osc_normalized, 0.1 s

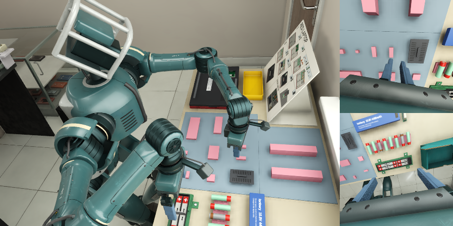R 351 -325 254, -1 0 -100, 0 -100 0, 110. L 490 -15 67, -1 1 -100, -20 -98 -1, 20. Base. Camera 507 -690 866, -26 71 -66, 97 21 -15

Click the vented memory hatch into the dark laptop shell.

[0.000, 0.000, 0.000, 0.000, 0.000, 0.000, -1.00, 0.028, -0.111, -0.024, -0.005, -0.003, 0.081, 0.63, 0.000, 0.000, 0.000]
